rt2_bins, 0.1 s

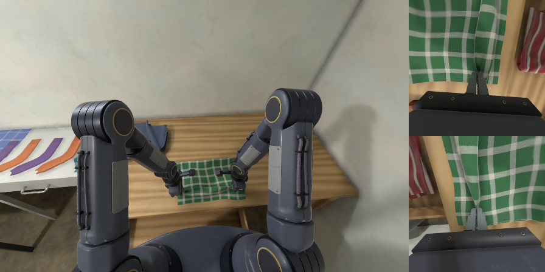R 375 -188 829, 0 0 -100, 100 0 0, 2. L 381 70 831, 1 -18 -98, -100 0 -1, 2. Base. Head -6 49. Camera 67 -8 1596, 65 -6 -76, -10 -100 0

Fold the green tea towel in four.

0 128 128 128 128 128 128 252 128 128 127 128 128 128 254 128 128 128 128 128
